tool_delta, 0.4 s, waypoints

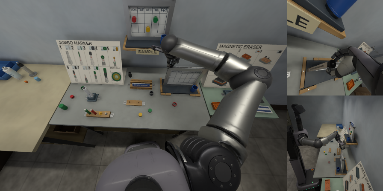R 165 406 461, 0 100 0, 71 0 70, 31, tips 12 17 104, 20 61 105, 6 61 105, -8 34 55. Base. Head -12 59. Camera 1411, 0 86 52, 100 0 0

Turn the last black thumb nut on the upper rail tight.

R499501500500500440499t500500500i500500500m500500499r500500500 B500500500
